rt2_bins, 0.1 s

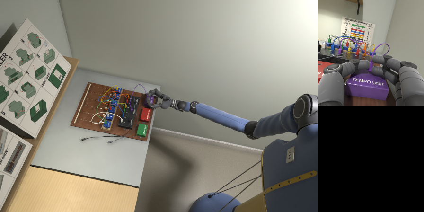R 807 -611 65, 100 -1 7, -2 -99 15, 3, tips 0 -14 159, 15 11 160, -15 12 160. Base. Camera 726 440 1557, -1 -56 -83, -98 -16 12

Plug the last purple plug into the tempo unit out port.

0 128 128 127 128 128 128 255 128 128 128 128 128 128 128 128 128 128 128 128
